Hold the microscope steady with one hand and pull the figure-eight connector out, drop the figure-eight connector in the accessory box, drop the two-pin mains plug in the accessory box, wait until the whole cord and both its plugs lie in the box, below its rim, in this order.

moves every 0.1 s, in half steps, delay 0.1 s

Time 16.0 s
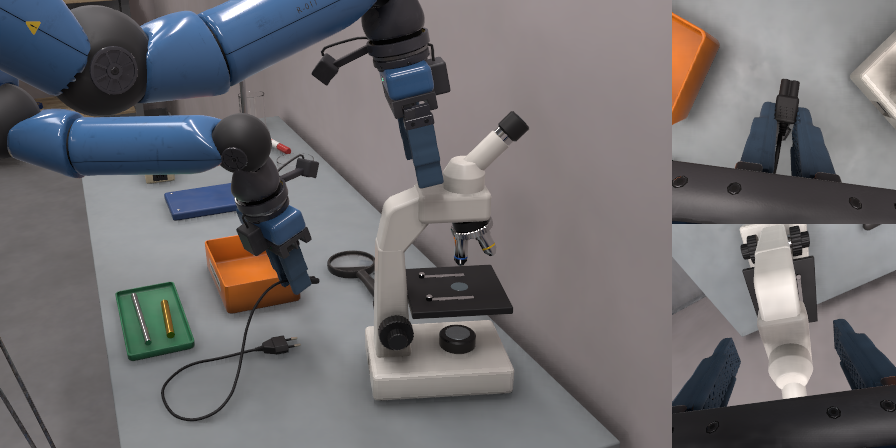C524 R523582467520598501493500600088e445538423 L480632491522596519564500423018e388570491

R500498500 L470500566502462501500
L470500566502464501500
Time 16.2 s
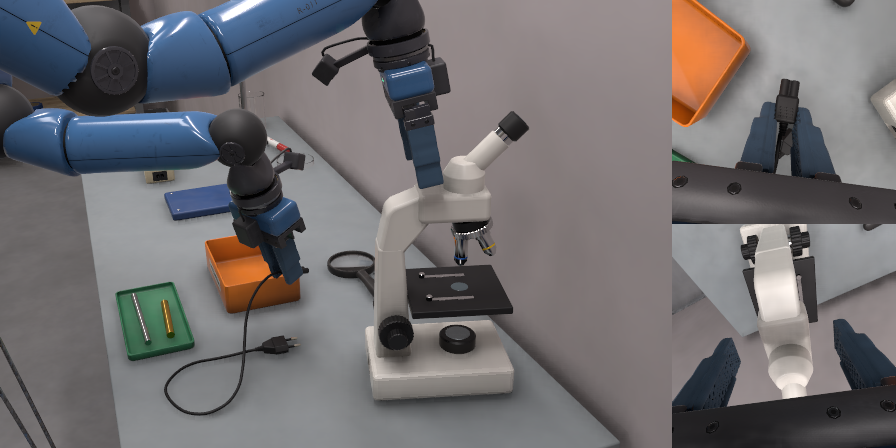C524 R523582467520598501493500600088e445538423 L477633499520596522575500433018e386571492

L468500564501464498500
L468500564501464498500
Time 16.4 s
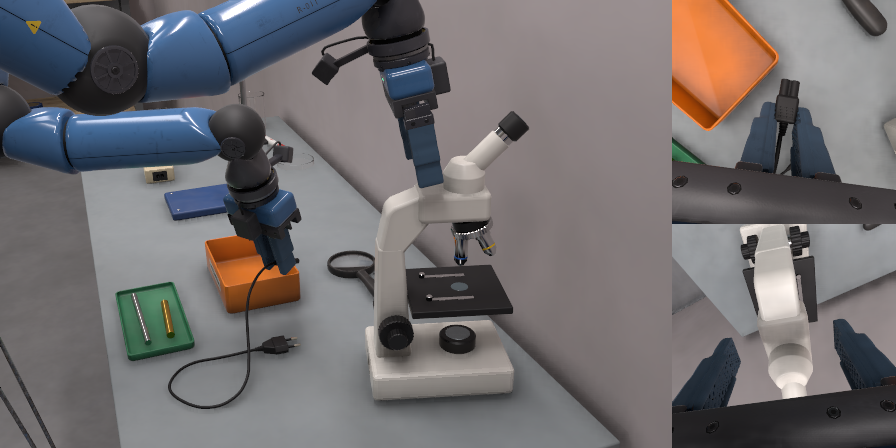C524 R523582467520598501493500600088e445538424 L474633506516596524583500444018e385571493

L468500564502464501500
L468500564502464501500
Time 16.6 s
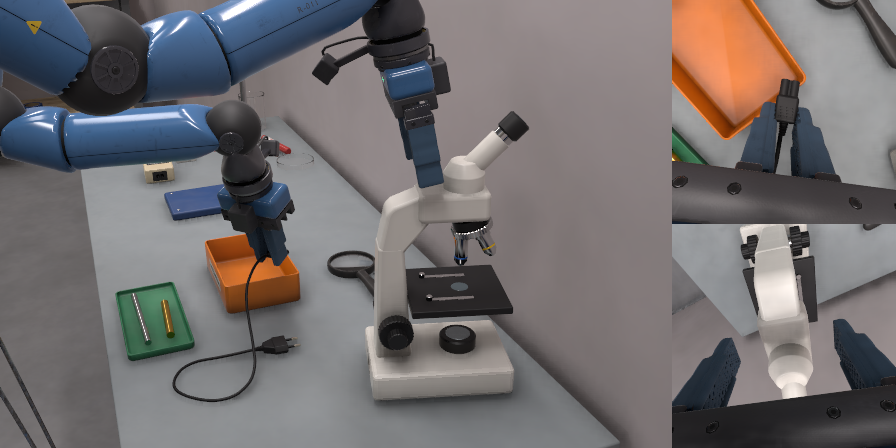C524 R523582467520598501493500600088e445538424 L470633513513595527590500457018e383571493

L468500564500464500500
L468498564500464500500
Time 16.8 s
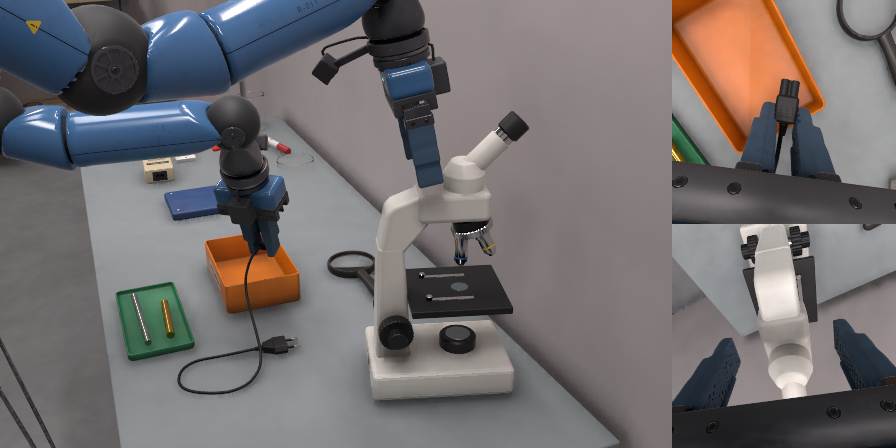C524 R523582467520598501493500600088e445538424 L467633520509595528595500470018e382571494

L470500563502464501500
L471502561502466501500
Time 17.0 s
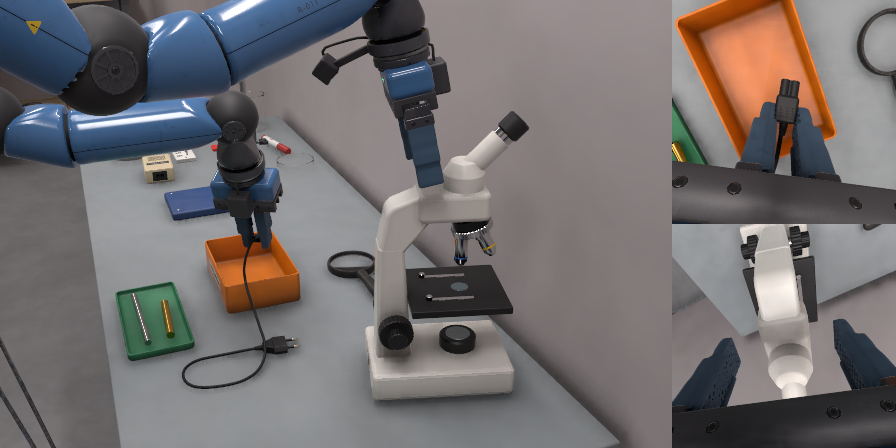C524 R523582467520598501493500600088e445538423 L463633528505596529599500483018e382571494

L475508557500468500500
L482526547501476498500
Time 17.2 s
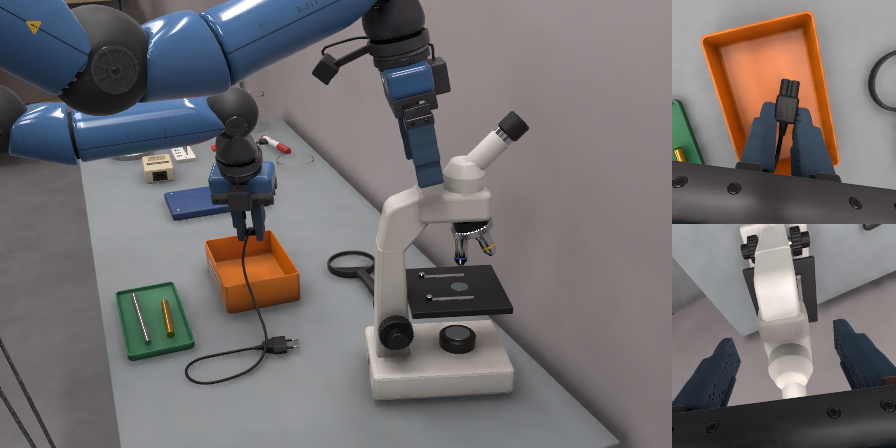C524 R523582467520598501493500600088e445538423 L460633534501596529600500496018e383571495

L490544538503484500500
L499554527502492501500
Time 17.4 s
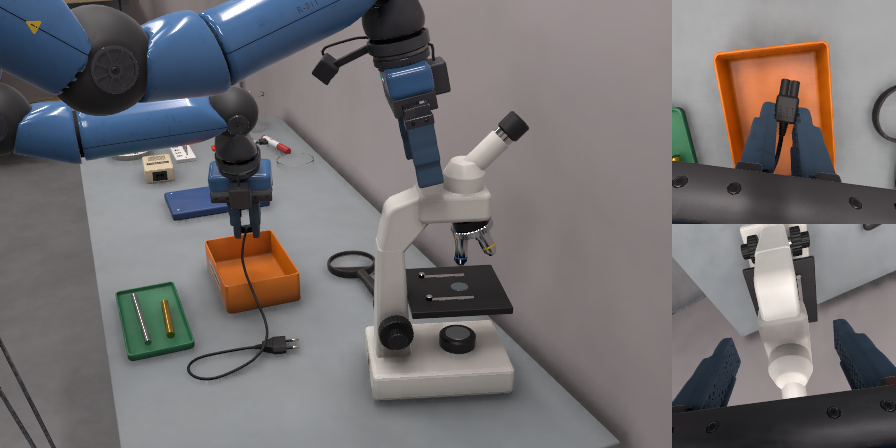C524 R523582467520598501493500600088e445538424 L458636540498596529600500506018e384571496

L503556518
L506550512
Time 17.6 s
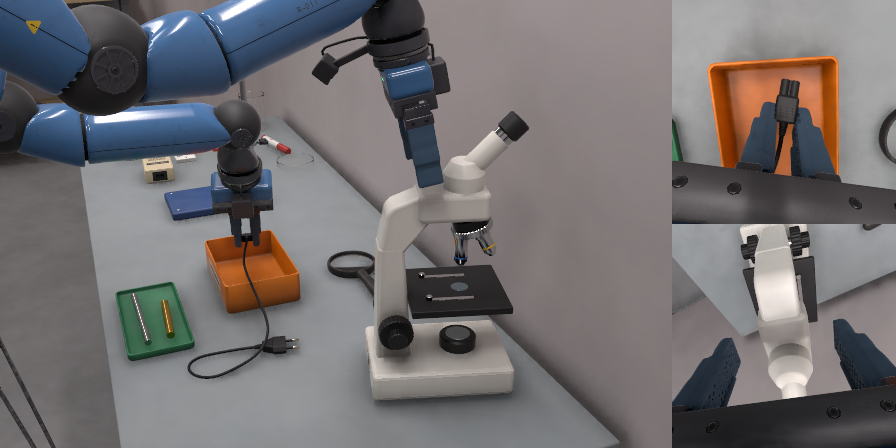C524 R523582467520598501493500600088e445538424 L458642543497595530600501510018e387571497

L504540508500500497515
L502520504500500497512
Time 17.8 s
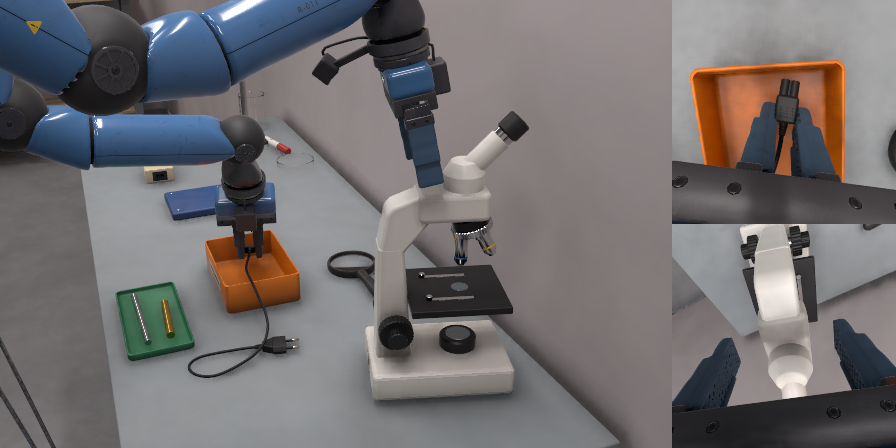C524 R523582467520598501493500600088e445538424 L458649545497595530600500510018e390570499

L498506499500500500500
L498500499
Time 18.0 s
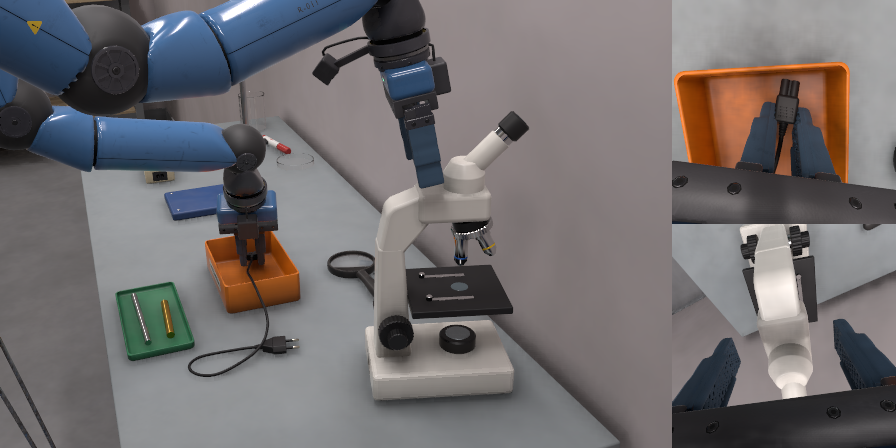C524 R523582467520598501493500600088e445538424 L459651545497595530599500510018e390570499

hold
hold
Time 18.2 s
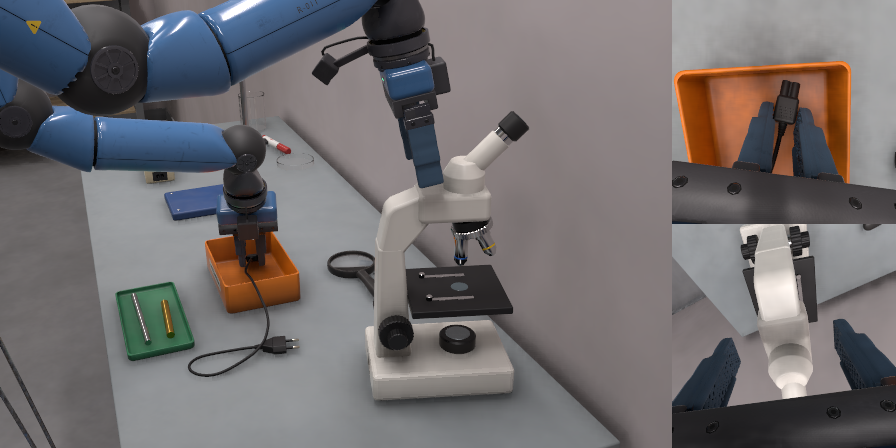C524 R523582467520598501493500600088e445538424 L458651545497595530599500510028e390570499

L498492499
L498468493
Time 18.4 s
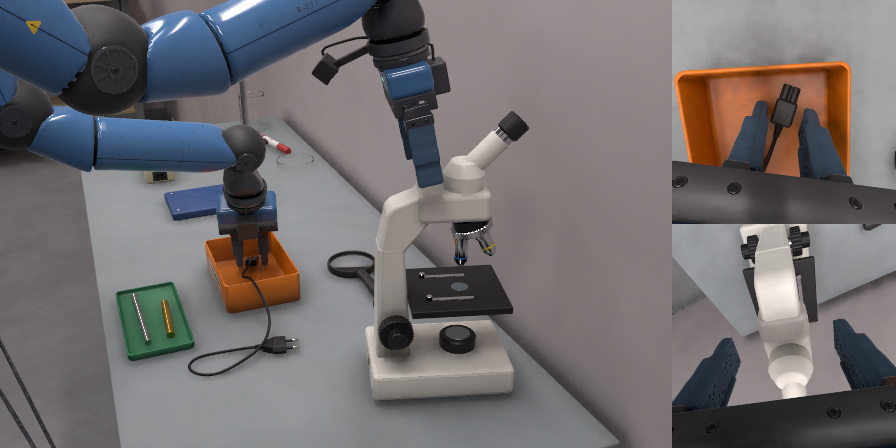C524 R523582467520598501493500600088e445538424 L458650545497595530599500510030e389570499

L494442485500498500529
L493422474498492499500
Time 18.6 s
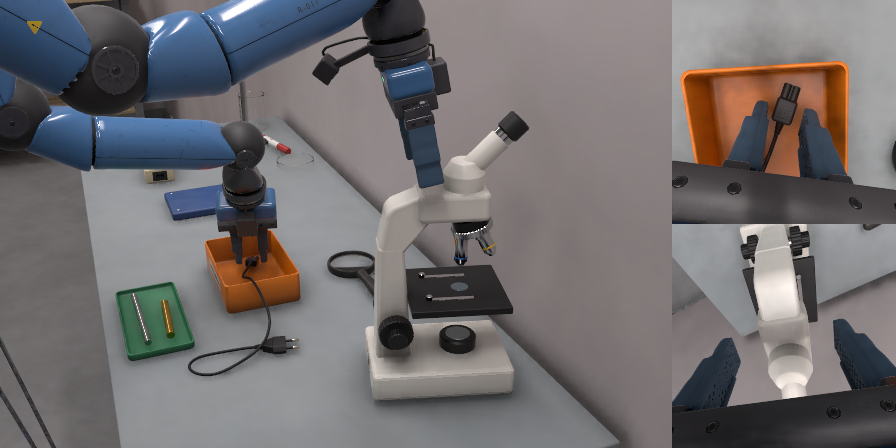C524 R523582467520598501493500600088e445538424 L458648545497595530599500510030e388570498

L493422464498486499500
L500450459498476496500
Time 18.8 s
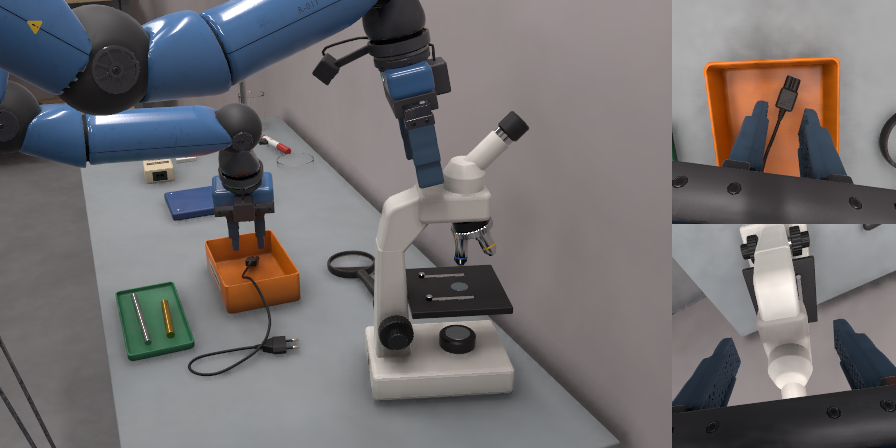C524 R523582467520598501493500600088e445538424 L457639542497596529599500513030e385571497

L505482455497468495500
L506498454495464496500
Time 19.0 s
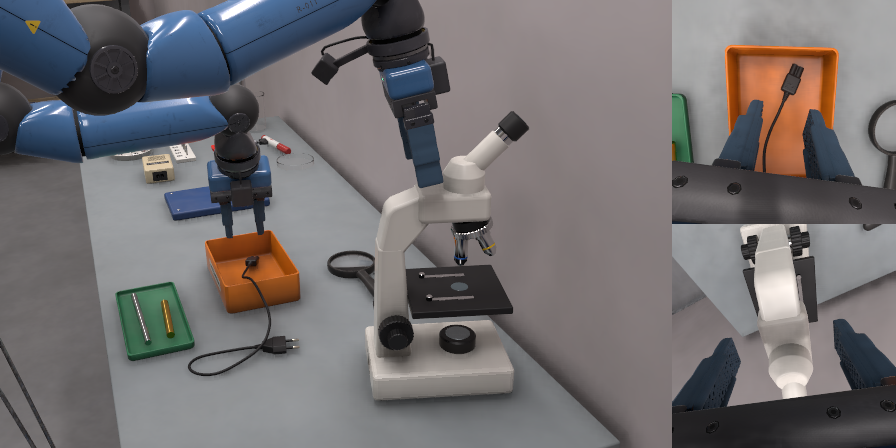C524 R523582467520598501493500600088e445538424 L457633536496596528597497524053e384571496

L508500455494464495500
L507500457495464493500
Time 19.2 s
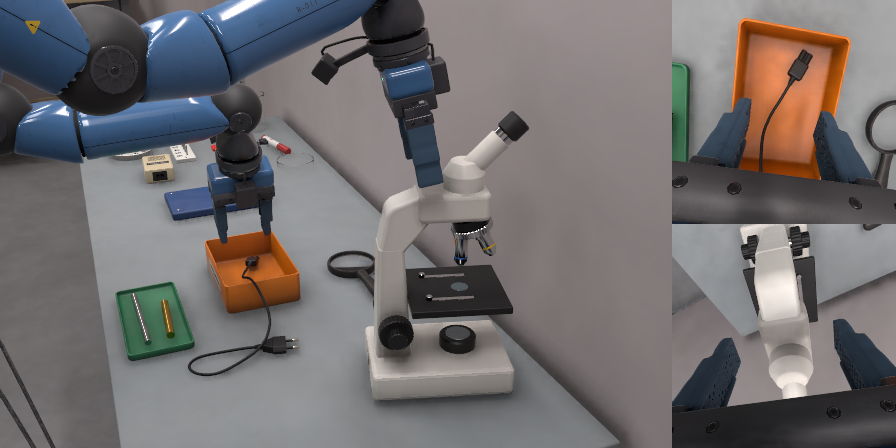C524 R523582467520598501493500600088e445538424 L458633532494596526594497534059e385571496

L507498457495464493500
L506498454495464493500
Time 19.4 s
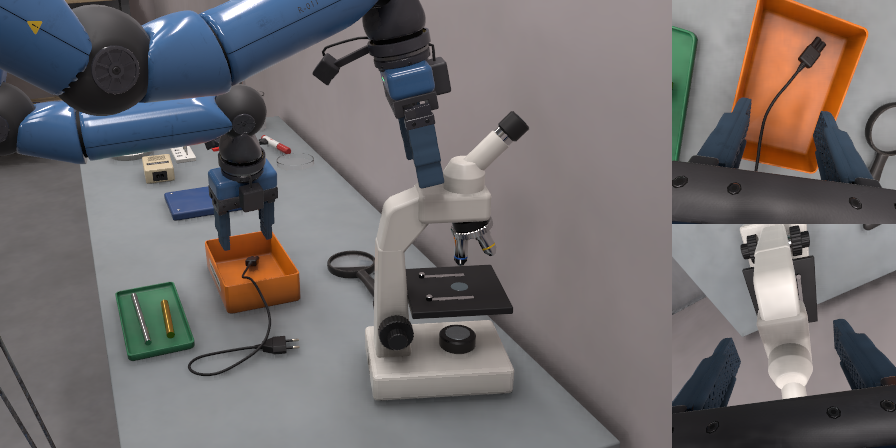C524 R523582467520598501493500600088e445538424 L459633528493597524588495547059e385571495

L506500454497464495500
L508500455497464495500
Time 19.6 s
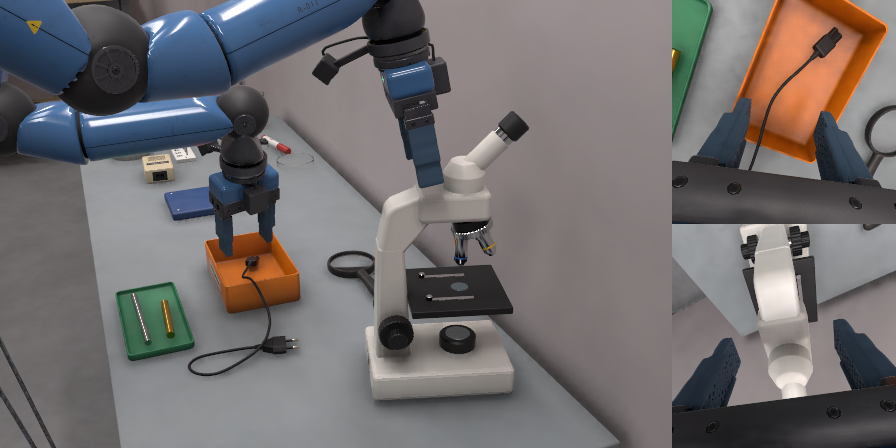C524 R523582467520598501493500600088e445538424 L460633521492598521579494561059e386571495

L508498455495466493500
L508498455495466493500
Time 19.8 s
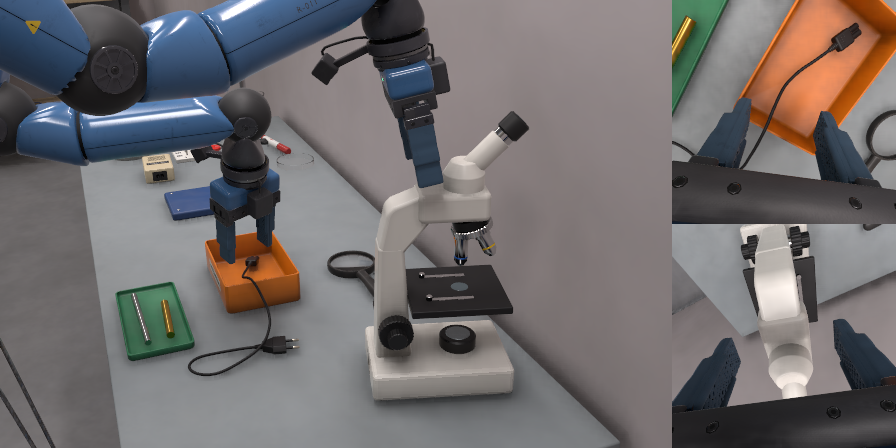C524 R523582467520598501493500600088e445538424 L460633517491598519572493569059e387571495

L508500455494464495500
L508500455494464495500
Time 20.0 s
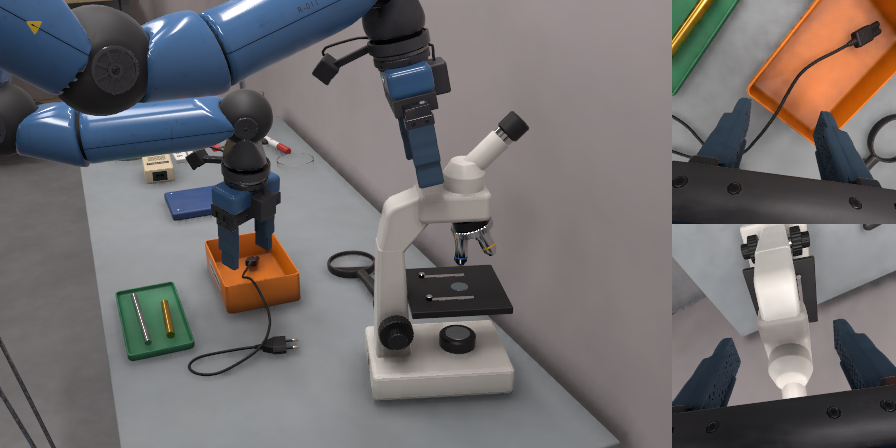C524 R523582467520598501493500600088e445538424 L461633512492598516562492578059e387571494

L508500455495464493500
L507500457495464493500
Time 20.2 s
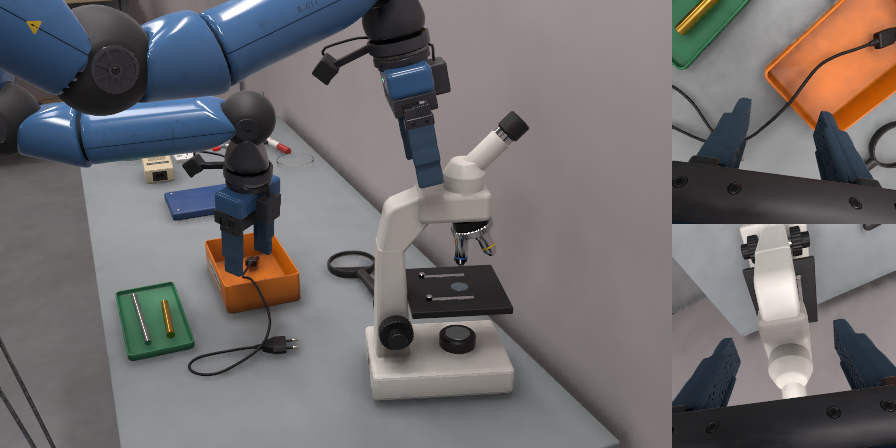C524 R523582467520598501493500600088e445538424 L463633506492599512547493588059e388570494

L508498455495466493500
L508498455497466495500
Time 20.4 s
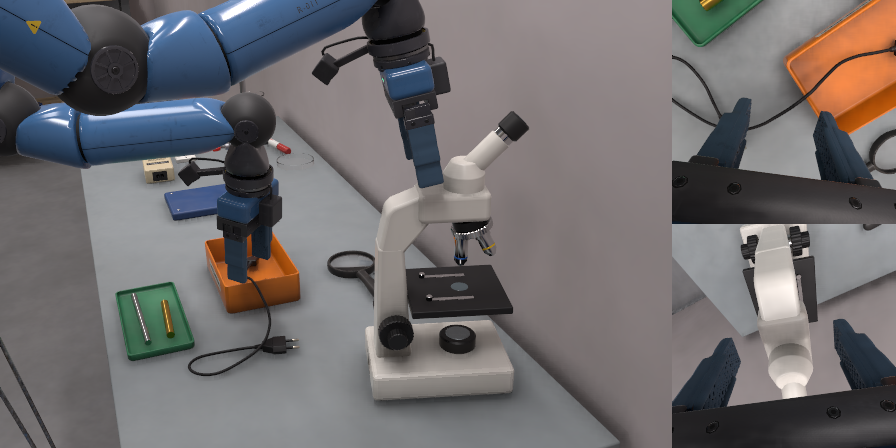C524 R523582467520598501493500600088e445538424 L463633503492599510537493592059e388570493

L508500455497464495500
L508500455495464493500
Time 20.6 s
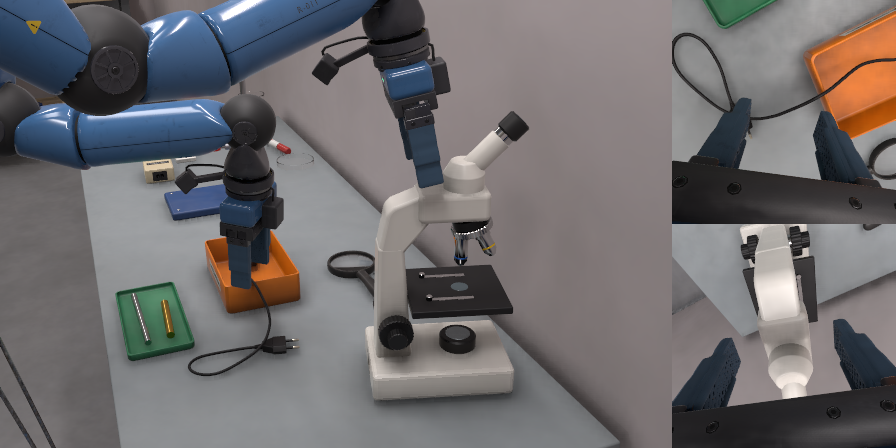C524 R523582467520598501493500600088e445538424 L464633496493599508521494597059e388570493

L508500455495464493500
L510498456495466493500
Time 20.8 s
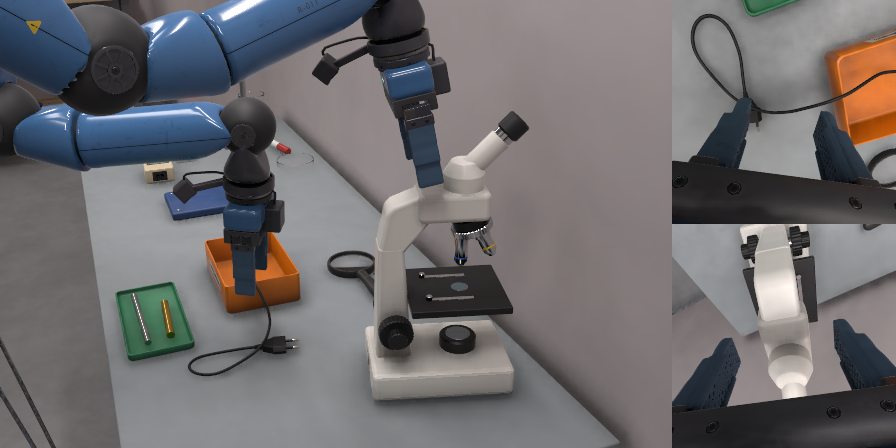C524 R523582467520598501493500600088e445538424 L465633493495600506511495599059e388570492

L508498458495466493500
L507498462495470496500
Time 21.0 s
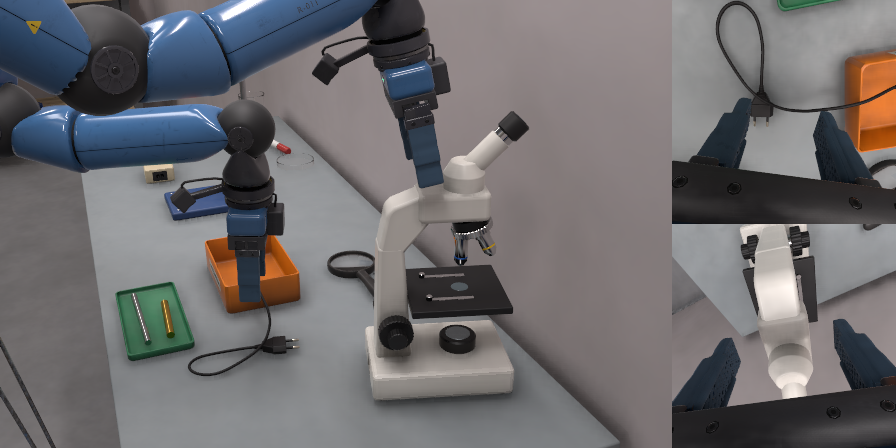C524 R523582467520598501493500600088e445538424 L466632487497600503494496600059e389570492

L506500467495474496500
L506500474498480496500
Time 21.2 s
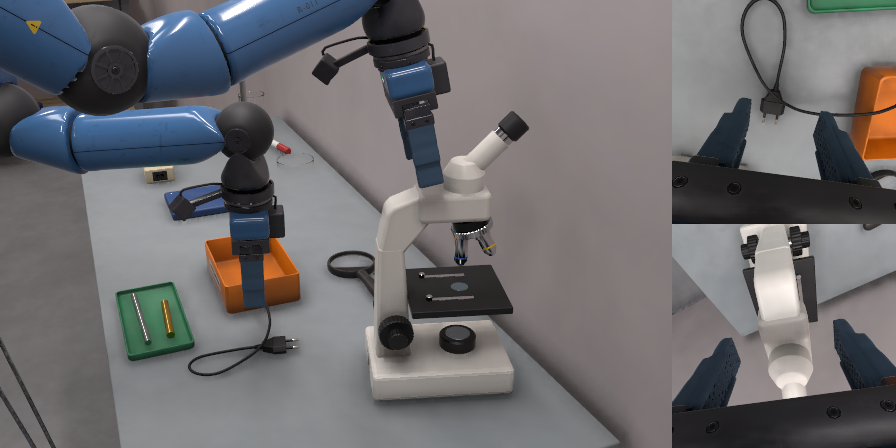C524 R523582467520598501493500600088e445538424 L467632483498600502483498599059e389570491

L502500481498486496500
L502498491498492499500
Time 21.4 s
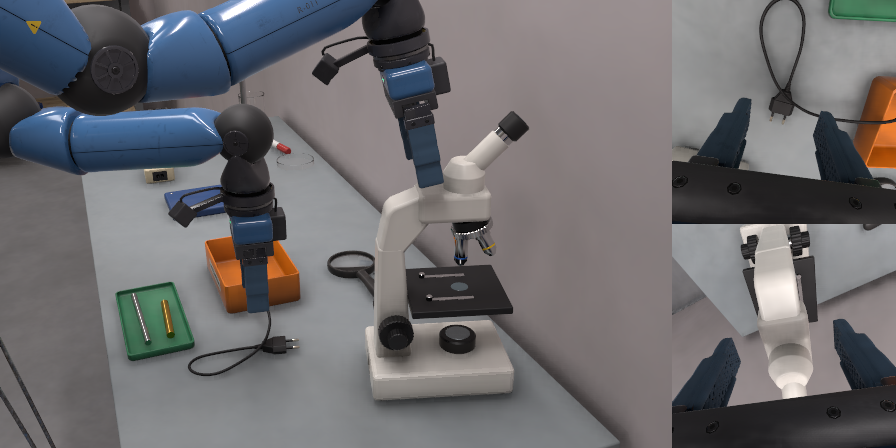C524 R523582467520598501493500600088e445538424 L468633480499600501477499597059e389570491

hold
hold
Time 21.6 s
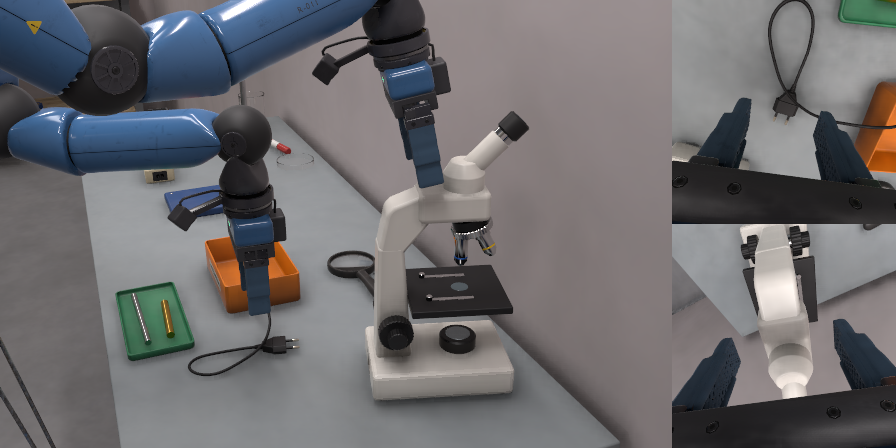C524 R523582467520598501493500600088e445538424 L468632479500600501474499597059e389570491

hold
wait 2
L497498500
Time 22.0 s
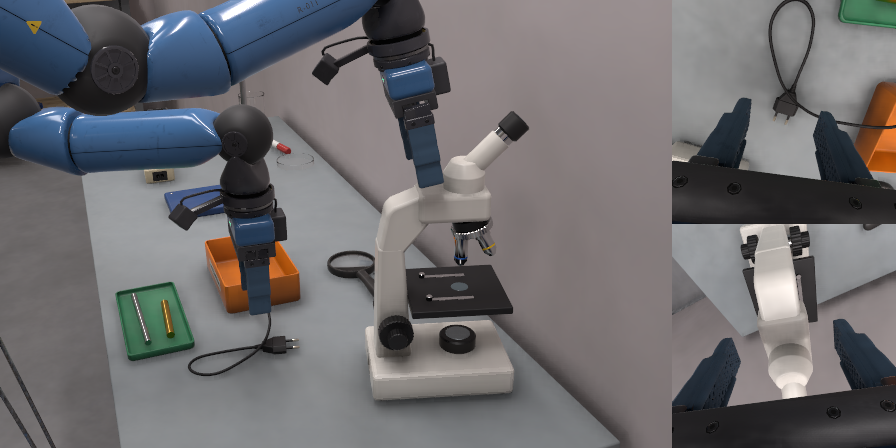C524 R523582467520598501493500600088e445538424 L468632479500600500474500597059e389570491

hold
hold
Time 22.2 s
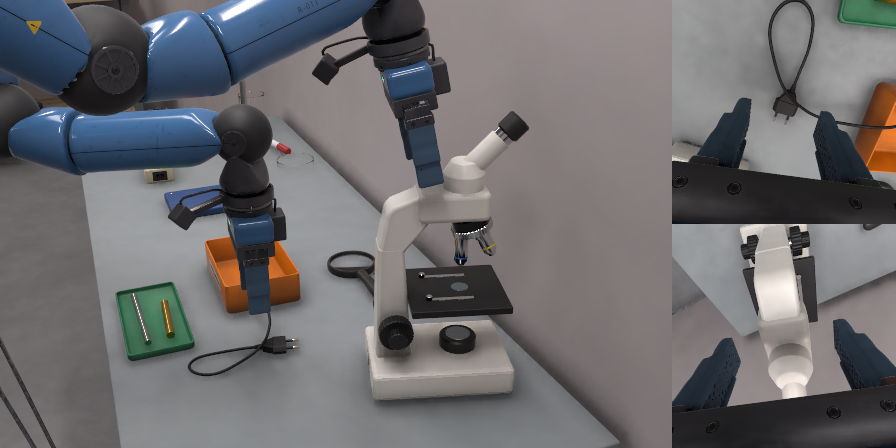C524 R523582467520598501493500600088e445538424 L468632479500600500474500597059e389570491

L502502501500500500490
L513516506500506500500
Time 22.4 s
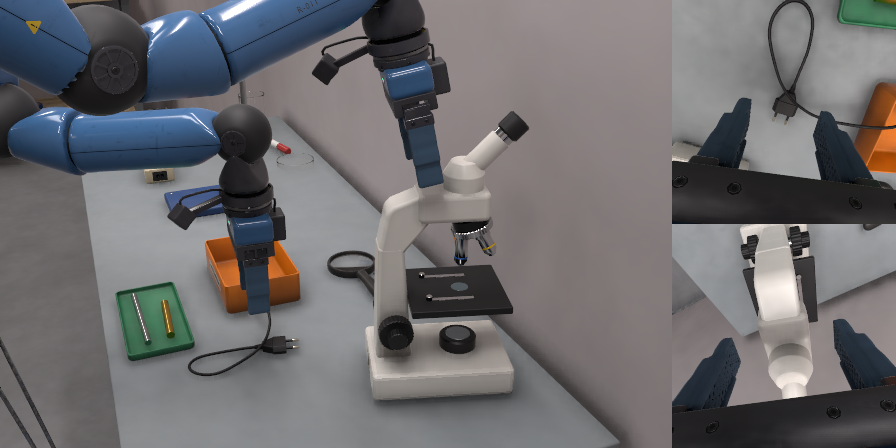C524 R523582467520598501493500600088e445538424 L468632479500600500474500597059e389570491

L528532513498514499500
L539542516498516499500
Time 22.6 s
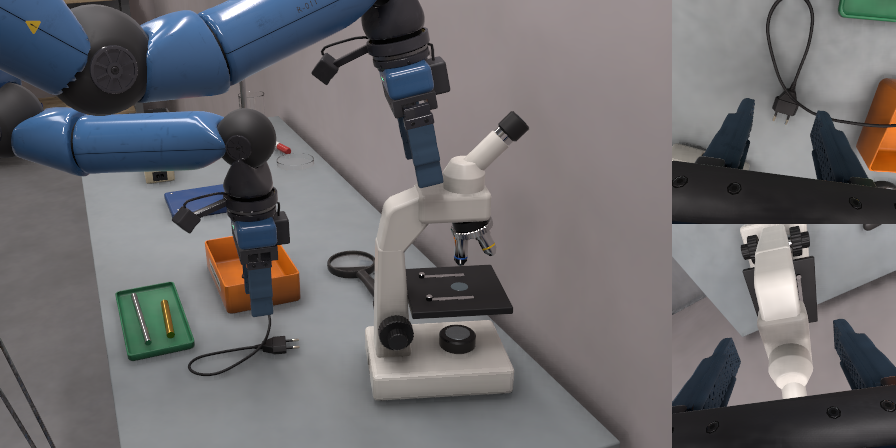C524 R523582467520598501493500600088e445538424 L470635480500600500477500597050e390570491

L537546517500516500500
L527544511500512500500
